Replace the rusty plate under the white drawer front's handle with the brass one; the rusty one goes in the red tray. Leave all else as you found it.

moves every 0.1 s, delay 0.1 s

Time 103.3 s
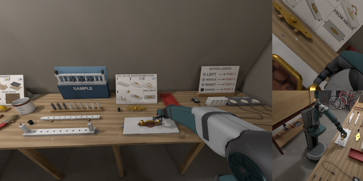C532 R543639366500600500498500600016t515525625i515569625m507543574e549541262 E512531

Ri500496500
Rt500500499i500496500
Ri500496500
Rt500505499i500498500
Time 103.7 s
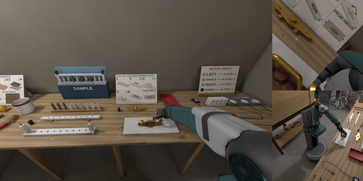C532 R543639366500600500498500600013t515527624i515565626m507543574e549541262 E512531

Rt501510498i501495498m500500498
Rt501515497i501491497m500500497
R500499500i501490497
R500497500m500500497
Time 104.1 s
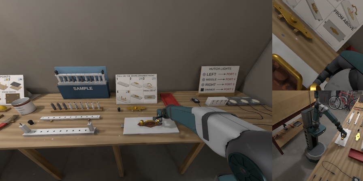C532 R543639366500600500498500600010t515529624i515565625m507543572e549541262 E512531

R500495500t501512497m500500497
R500494501i502490497m500500497
R500495500499500500500i502489497m500500497
hold
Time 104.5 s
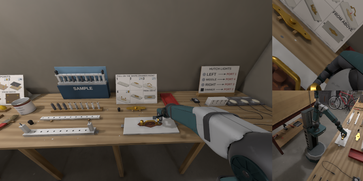C532 R543637366500600500498500600010t515530624i515565625m507543568e549541261 E512531

Rm500500497
hold
Rm500500497
R500492500
R498481500500499500500
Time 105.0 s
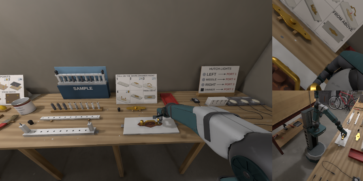C532 R543634366500600499498501600010t515530624i515565625m507543564e549541260 E512531

R485478497500496500500m500501499
R466484492500492500500
R453491489500489500500
R447496488500487500500
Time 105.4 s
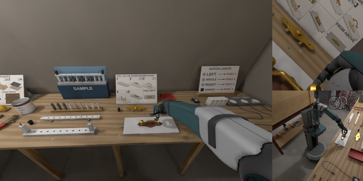C532 R531629363500600500487500599010t515530624i515565625m507544563e549540255 E512531

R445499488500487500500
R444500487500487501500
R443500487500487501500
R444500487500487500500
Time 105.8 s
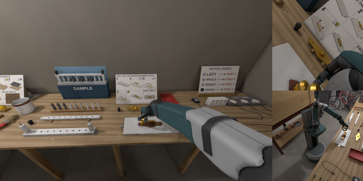C532 R509628358500600500468500595010t515530624i515565625m507544563e547540255 E512531

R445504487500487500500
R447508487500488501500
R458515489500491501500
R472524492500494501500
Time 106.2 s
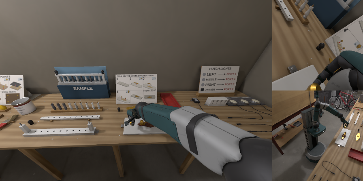C532 R489632354501600500452500588010t515530624i515565625m507544563e543541260 E512531

R484528495
R492526498m500501499
R497519499t500501500i499500500m499500500
Rt499492502i499507502m499501504
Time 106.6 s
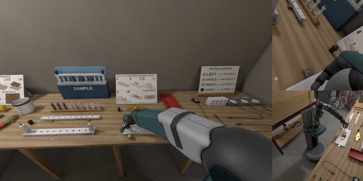C532 R485642353500600500450500587000t516540622i517555622m507545563e540542265 E512531

Rt499485503i498514503m500499509
Rt499484502i499514502m500499510
Ri499509501
hold
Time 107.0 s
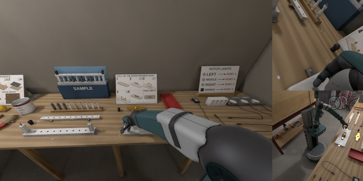C532 R485642352500600500450500587016t515525624i515569625m506544573e539542265 E512531

Rm500500502
Rm500500501
hold
hold
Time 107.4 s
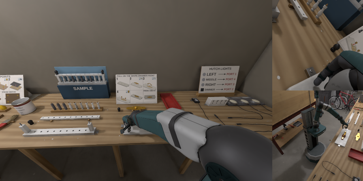C532 R485642352500600500450500587019t515523624i515570625m506543574e539542265 E512531

R500488500t500498500i500502500
R503476501
R516473507500504500500
R531477514500508500500
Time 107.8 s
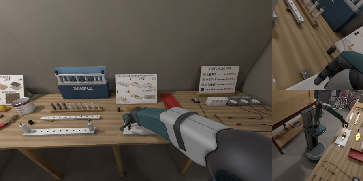C532 R488635354500600500452500588021t515522624i515572625m506544574e542541261 E512531

R542486519500511500500
R547495521500512500500
R544506520499511499500
R537513517499508499500
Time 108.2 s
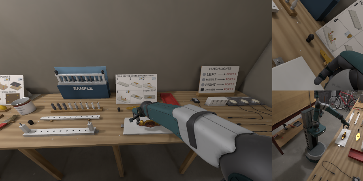C532 R505632362499600500467500595022t515521624i515572625m506544574e545541261 E512531

R524518511500505499500
R512520505
R505514501
hold
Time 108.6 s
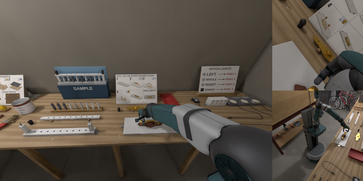C532 R511639364500600499472501596022t515521624i515572625m506544574e544542265 E512531

R502500500
hold
hold
hold
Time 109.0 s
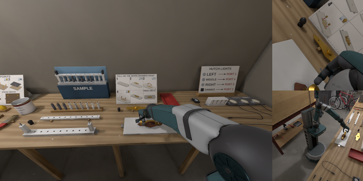C532 R511639365500600500472501596022t515521624i515572625m506544574e544542265 E512531

hold
hold
hold
E505509
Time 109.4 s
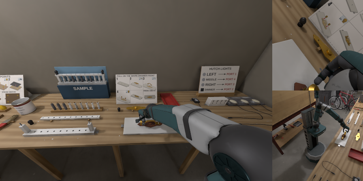C532 R511639365500600500472500596022t515521624i515572625m506544574e544542265 E512531

E517533
E535566
E550595
E558608
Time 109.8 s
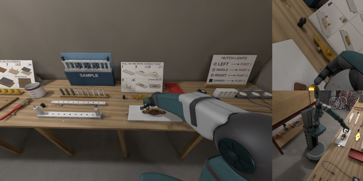C544 R528634364500600500483501599022t515521624i515572625m506544574e549537261 E518544

E554601
E540575
hold
hold
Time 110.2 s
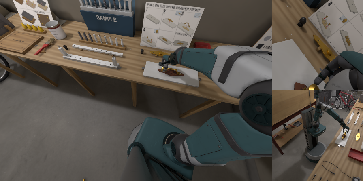C565 R553627361500600499503501600022t515521624i515572625m506544574e554529256 E529565

hold
hold
hold
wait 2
R500490500501500500500t500498500i500502500
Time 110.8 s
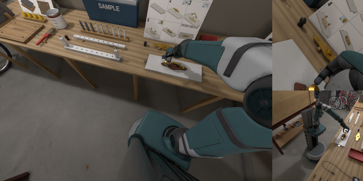C566 R555626361500600499504501600022t515521624i515572625m506544574e554529256 E530566

R500479499503500500500
R501472494507501500500
R502471489510501500500
R503478485514501499500
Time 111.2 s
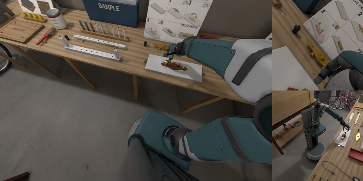C566 R555614358500599512505488599024t515520624i515574625m506544574e554528246 E530566

R503487482516501499500
R503491480517501499500
R503492480516501499500
R503493482515501499500
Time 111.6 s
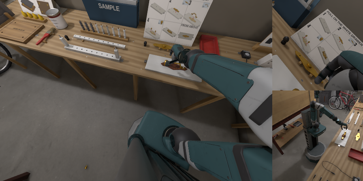C566 R556610352502594533506467594024t515520624i515574625m506544574e553527230 E530566

R503495485513501499500
R502497491508501499500
R501499497
R500500500500500500500
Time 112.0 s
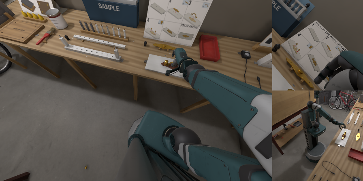C566 R557609348503589545506455589024t515520624i515574625m506544574e553528224 E530566

hold
R500500500 E501500
E511498
E531496
E556494
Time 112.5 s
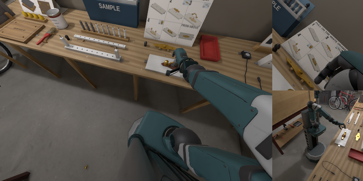C566 R562609345505589545510455589024t515520624i515574625m506544574e552528221 E533566

E584491
E609488
E632485
E650483
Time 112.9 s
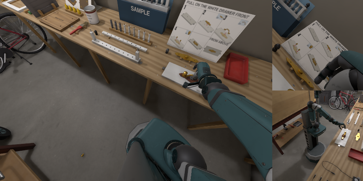C564 R597610317520589540539455580024t515520624i515574625m506544574e545529204 E552564

E664481
E672481
E675480
E672481
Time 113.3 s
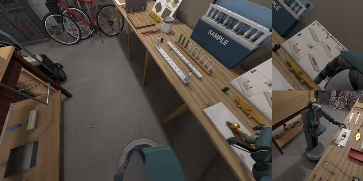C559 R628611221543589514585455527024t515520624i515574625m506544574e511531180 E598558

E664482
E650483
E631485
E608488
